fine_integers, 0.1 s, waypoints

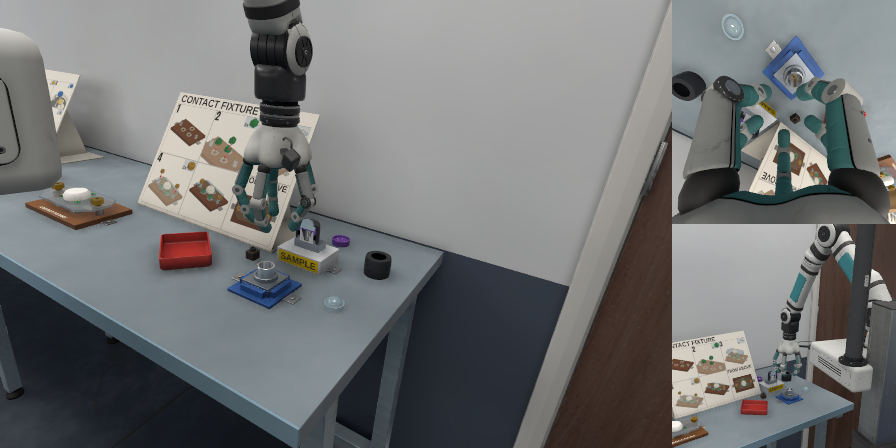R 491 136 127, 0 0 -100, -15 99 0, 56, tips 0 -37 147, 35 -11 147, 21 29 146, -21 29 146, -35 -11 147. Base. Camera 119 -357 370, 67 64 -38, 71 -69 8
49131,13568,12749,-2352,31288,-24,5642,0,-3654,14654,3460,-1092,14683,2111,2929,14649,-2124,2906,14648,-3479,-1104,14683,0,0,0

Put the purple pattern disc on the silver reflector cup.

57767,15589,14912,-3625,31236,5,5675,0,-3664,14705,3479,-1087,14679,2043,2911,14617,-2093,2888,14615,-3502,-1099,14680,60,19,0
